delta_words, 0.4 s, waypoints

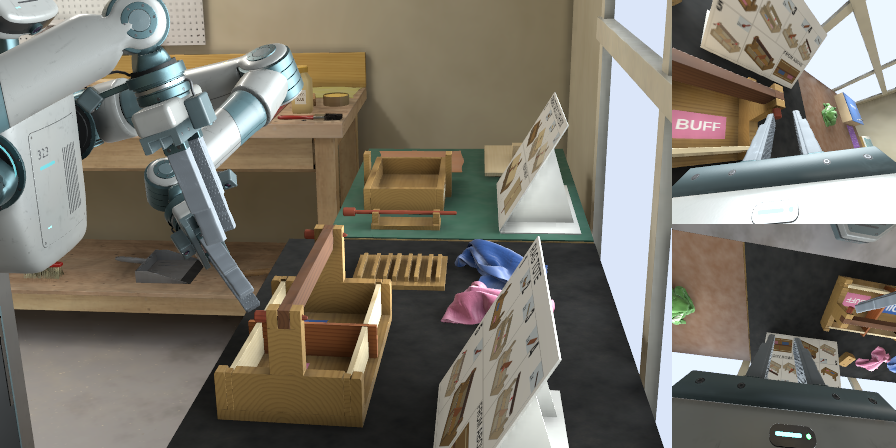R -154 353 1079, 30 95 -4, 15 -1 99, 34. L -153 536 1308, 53 49 -69, -11 -77 -63, 34. Base. Camera 1559, -1 31 95, 100 3 0

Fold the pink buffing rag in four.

R right 0 L left 10 up 64 away 6 tipaway 0 B500500500
